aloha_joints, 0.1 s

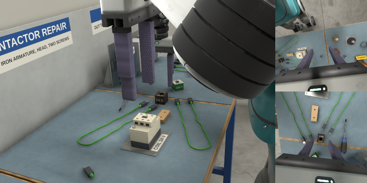R joints 101 53 -102 113 -85 84 -22, 423 -232 81, 1 0 -100, 99 -17 1, 62. L joints 121 58 -86 113 -62 110 -131, 358 261 278, 0 0 -100, 19 98 0, 70. Torso joints 387. Base. Camera 218 734 478, 27 -88 -40, -96 -26 -7
[2.108, 1.016, -1.508, 1.970, -1.087, 1.919, -2.281, 0.55, 1.770, 0.923, -1.786, 1.965, -1.486, 1.471, -0.376, 0.49, 0.387, 0.000, 0.000, 0.000]

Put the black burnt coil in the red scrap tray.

[2.110, 1.014, -1.507, 1.967, -1.085, 1.922, -2.281, 0.55, 1.780, 0.918, -1.818, 1.962, -1.486, 1.448, -0.378, 0.49, 0.386, 0.000, 0.000, 0.000]
